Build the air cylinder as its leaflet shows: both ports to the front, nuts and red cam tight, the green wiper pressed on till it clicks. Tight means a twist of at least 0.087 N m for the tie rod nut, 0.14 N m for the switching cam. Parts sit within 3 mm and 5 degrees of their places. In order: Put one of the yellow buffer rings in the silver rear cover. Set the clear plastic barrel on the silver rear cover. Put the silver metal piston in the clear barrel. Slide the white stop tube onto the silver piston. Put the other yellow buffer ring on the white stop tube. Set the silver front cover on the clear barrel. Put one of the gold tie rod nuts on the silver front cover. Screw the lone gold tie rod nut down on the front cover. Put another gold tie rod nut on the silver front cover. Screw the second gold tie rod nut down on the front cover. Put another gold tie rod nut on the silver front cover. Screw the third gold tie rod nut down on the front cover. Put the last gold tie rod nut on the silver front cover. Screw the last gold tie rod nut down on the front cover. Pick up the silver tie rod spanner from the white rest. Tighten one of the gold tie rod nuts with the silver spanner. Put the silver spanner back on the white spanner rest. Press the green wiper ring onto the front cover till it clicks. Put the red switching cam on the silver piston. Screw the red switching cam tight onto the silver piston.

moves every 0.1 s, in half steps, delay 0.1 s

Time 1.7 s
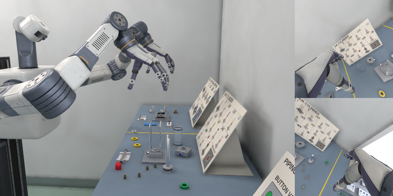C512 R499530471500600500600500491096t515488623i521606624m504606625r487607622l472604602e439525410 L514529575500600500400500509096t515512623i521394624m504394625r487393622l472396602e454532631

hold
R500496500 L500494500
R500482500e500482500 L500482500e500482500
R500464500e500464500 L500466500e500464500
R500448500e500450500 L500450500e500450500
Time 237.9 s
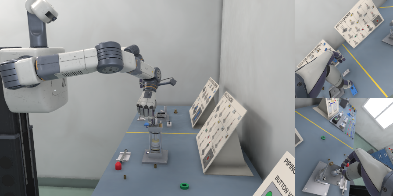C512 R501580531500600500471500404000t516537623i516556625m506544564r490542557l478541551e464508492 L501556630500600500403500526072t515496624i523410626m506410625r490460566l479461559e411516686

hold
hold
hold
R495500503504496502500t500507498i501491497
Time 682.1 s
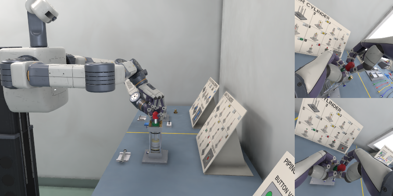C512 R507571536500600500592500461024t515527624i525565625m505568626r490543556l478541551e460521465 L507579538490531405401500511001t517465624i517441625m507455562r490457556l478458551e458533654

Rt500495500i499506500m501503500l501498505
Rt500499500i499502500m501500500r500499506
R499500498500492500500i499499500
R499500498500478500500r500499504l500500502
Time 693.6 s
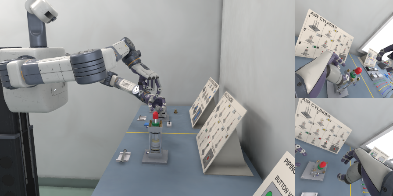C512 R500549523500600500593500463040t515519625i524574625m506574625r490540566l478539560e455512453 L509572558489530405401500512016t515475624i515432625m506457574r490460566l478461560e437549669

hold
hold
hold
hold
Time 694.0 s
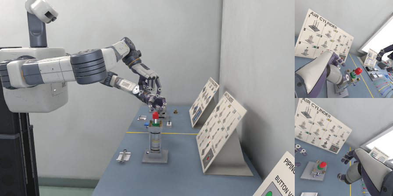C512 R501549523500600500593500463040t515519625i524574625m506574625r490540566l478539560e455512453 L509572558489530405401500512016t515475624i515432625m506457574r490460566l478461560e437549669

R501500502
hold
hold
hold
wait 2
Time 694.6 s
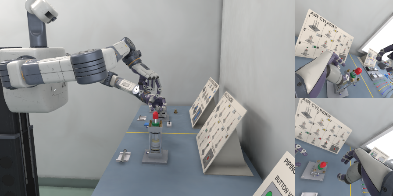C512 R501549523500600500593500463040t515519625i524574625m506574625r490540566l478539560e455512453 L509572558489530405401500512016t515475624i515432625m506457574r490460566l478461560e437549669

hold
hold
hold
hold
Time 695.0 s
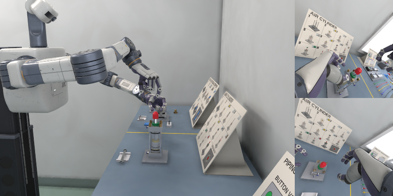C512 R501549523500600500593500463040t515519625i524574625m506574625r490540566l478539560e455512453 L509572558489530405401500512016t515475624i515432625m506457574r490460566l478461560e437549669

hold
hold
hold
hold
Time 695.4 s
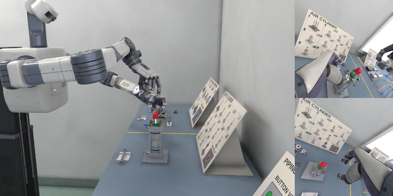C512 R501549523500600500593500463040t515519625i524574625m506574625r490540566l478539560e455512453 L509572558489530405401500512016t515475624i515432625m506457574r490460566l478461560e437549669

done
